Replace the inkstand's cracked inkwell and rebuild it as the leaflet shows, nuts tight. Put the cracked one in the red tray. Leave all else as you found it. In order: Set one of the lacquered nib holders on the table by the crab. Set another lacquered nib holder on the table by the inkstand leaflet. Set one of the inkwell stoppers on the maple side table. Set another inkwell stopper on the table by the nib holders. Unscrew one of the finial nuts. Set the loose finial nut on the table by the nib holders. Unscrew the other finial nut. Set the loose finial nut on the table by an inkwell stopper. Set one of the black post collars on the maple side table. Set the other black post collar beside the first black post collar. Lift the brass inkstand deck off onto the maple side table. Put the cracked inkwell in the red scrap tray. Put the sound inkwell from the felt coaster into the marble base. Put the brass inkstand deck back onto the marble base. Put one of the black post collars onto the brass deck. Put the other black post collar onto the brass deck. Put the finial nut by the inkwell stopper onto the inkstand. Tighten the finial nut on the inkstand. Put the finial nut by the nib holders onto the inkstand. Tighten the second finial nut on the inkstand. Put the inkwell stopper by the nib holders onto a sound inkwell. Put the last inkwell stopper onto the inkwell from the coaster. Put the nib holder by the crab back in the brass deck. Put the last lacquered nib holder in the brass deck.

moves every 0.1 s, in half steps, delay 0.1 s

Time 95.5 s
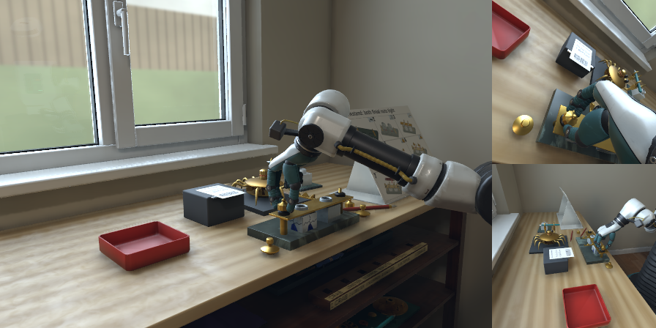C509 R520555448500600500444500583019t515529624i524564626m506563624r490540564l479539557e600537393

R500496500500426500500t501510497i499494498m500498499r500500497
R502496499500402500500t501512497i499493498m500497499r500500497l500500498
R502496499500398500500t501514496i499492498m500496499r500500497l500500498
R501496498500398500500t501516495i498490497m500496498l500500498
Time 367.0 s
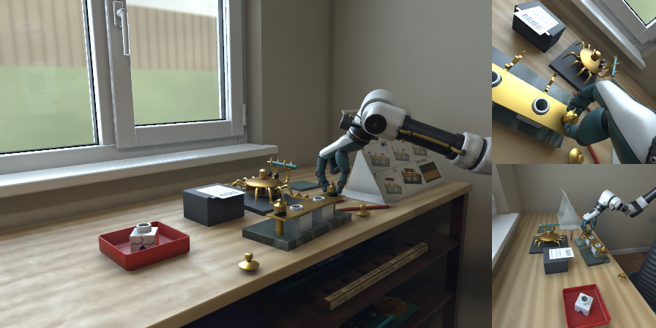C509 R553555485499600499438500579018t515531624i523564625m506563625r490543556l478542551e639532432

R499496498501622498500t502514496
R499496498501622498500t502513496i499494498
R499494498501620498500t501508498i499496499m500497499
R500494500501620498500t501502500i500499500m500499500
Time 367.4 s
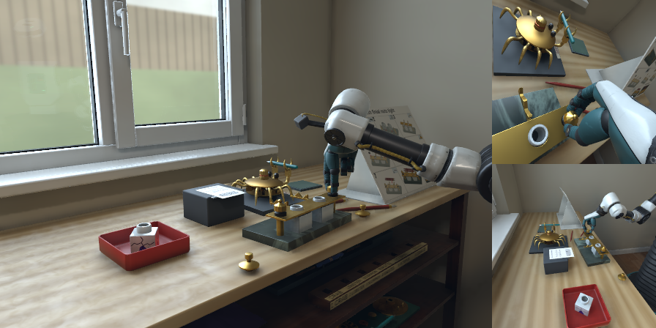C509 R553555485499600500516501599018t514530625i524564625m506563625r490543556l478542551e616534419

R501494498501586498500t501498500i500502500m500502500
R501494498501502498500t501497500i500505500m500504500
R503496497499426498500t501494500i500507500m500506500r500499501l500499501
R505496497499386498500t501495500i500504500m500506500r500500503
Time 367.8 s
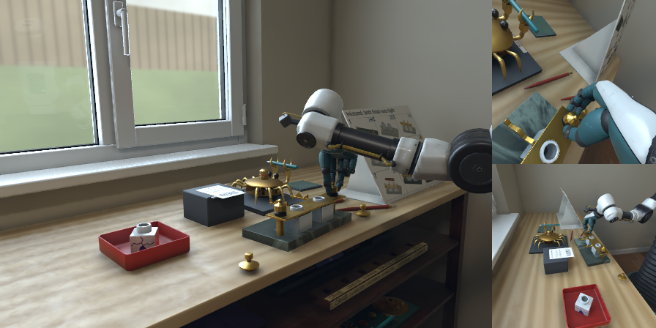C509 R553555485500600500547500588025t514527625i524567625m506567625r490543556l478542551e603527418

R503494497500380500500t501497500m500502500r500499504l501498505
R501496498500380500500r500497505l500499503
R500496500500380500500t500501500r500498506l501498504
R499496498501380502500l501498503
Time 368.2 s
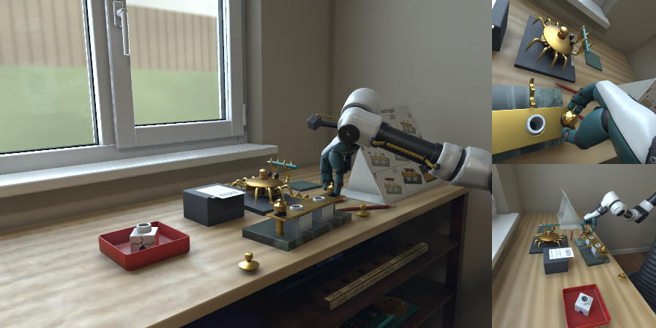C509 R553555485501600500469500595032t515523625i524570625m506570625r490541561l478540555e623535422

R501496498501380502500r500500503l501499503
R501496496501386502500r500500502
R501494498498390501500
R499494498498398501500l500501501
